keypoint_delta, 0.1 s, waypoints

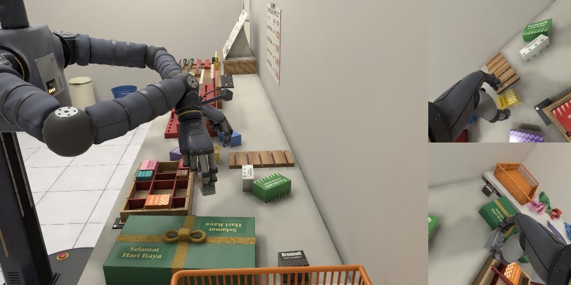R -40 427 819, 1 100 0, 25 0 -97, 43, tips 15 17 124, 25 75 125, 6 75 125, -10 43 55, -22 42 51. L -22 470 1133, 0 100 0, -100 0 7, 55, tips 15 -12 125, 24 -82 126, 6 -81 126, -10 -40 66, -22 -39 60. Base. Camera 535, -2 38 92, 100 4 0

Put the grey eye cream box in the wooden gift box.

R473500504505499489489500514t505546483i497476494m499477493r500501500l500500500 L499500500496501501505500500t500500500i500500500r500500499l500500500
